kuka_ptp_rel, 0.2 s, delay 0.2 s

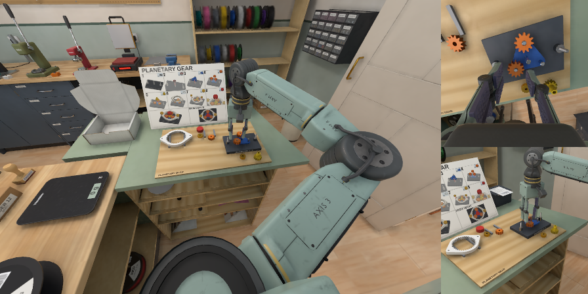R joints 75 103 -78 97 -76 100 -135, 688 -212 89, 1 0 -100, -35 -94 0, 39. Torso joints 619. Camera 235 -20 491, 69 -18 -70, -25 -97 0

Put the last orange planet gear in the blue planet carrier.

PTP_REL {A1 -0.16, A2 0.38, A3 0.45, A4 3.66, A5 -2.11, A6 -3.74, A7 9.52}
GRIP(43.1)
